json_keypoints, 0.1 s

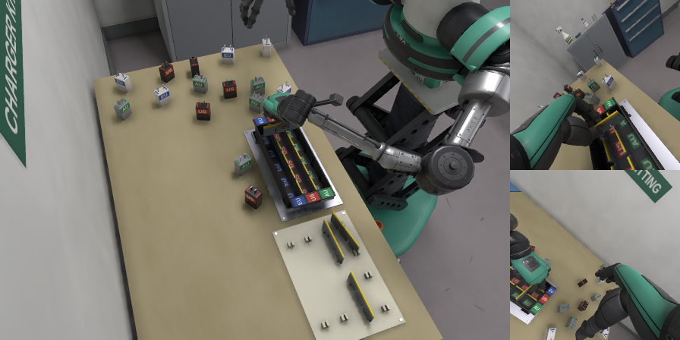R 451 -128 1132, 0 0 -100, 100 0 0, 96, tips 15 -12 123, 21 106 124, 4 106 125, -13 107 122, -28 104 102. L 472 11 898, -2 -11 -99, 10 99 -11, 0, tips 15 -41 124, 24 -54 125, 6 -54 125, -10 -43 56, -22 -42 51. Base. Camera 857 701 1751, -24 -54 -80, -92 40 0
{"right": {"points": [450.9, -128.1, 1252.1, 392.8, -128.1, 1132.1, 508.8, -128.2, 1132.0], "thumb": [14.9, -12.0, 123.1], "index": [21.1, 105.6, 124.2], "middle": [3.9, 106.3, 125.3], "ring": [-12.6, 106.7, 121.6], "little": [-28.1, 104.3, 102.2]}, "left": {"points": [473.7, 23.9, 1017.4, 472.9, 20.6, 897.0, 470.8, 0.9, 899.2], "thumb": [14.9, -41.0, 124.5], "index": [23.8, -54.2, 125.2], "middle": [5.9, -53.9, 125.2], "ring": [-10.1, -42.7, 55.8], "little": [-21.8, -41.6, 50.6]}, "base": [0.0, 0.0, 0.000]}

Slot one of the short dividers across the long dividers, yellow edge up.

{"right": {"points": [451.1, -128.3, 1252.0, 393.0, -128.2, 1132.1, 509.0, -128.4, 1131.9]}, "left": {"points": [474.1, 21.8, 1013.1, 473.7, 19.4, 892.7, 471.7, -0.3, 894.8], "thumb": [16.5, -56.9, 118.5], "index": [21.4, -46.3, 122.3], "middle": [5.4, -45.7, 120.9], "ring": [-10.1, -42.6, 55.8], "little": [-21.4, -41.6, 50.5]}}
